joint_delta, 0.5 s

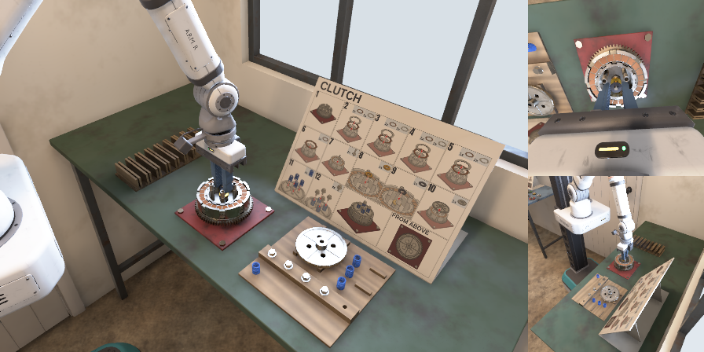R joints 2 40 118 0 22 -14, 520 -16 90, 0 0 -100, -20 98 0, 21. Torso joints 591. Camera 188 -643 672, 45 64 -62, 82 -57 1

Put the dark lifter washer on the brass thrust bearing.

R500526495500480500515
